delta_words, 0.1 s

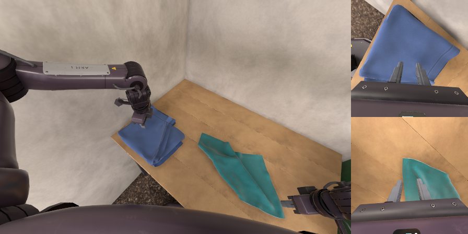R 413 574 57, -1 99 10, -100 0 -5, 35. L -151 533 388, -8 99 12, 18 -10 98, 30. Base. Head 6 52. Camera 1451, 0 78 62, 100 0 0

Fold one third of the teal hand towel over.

R left 3 away 10 ccw 1 L away 1 tipaway 0 B500500490 E501500
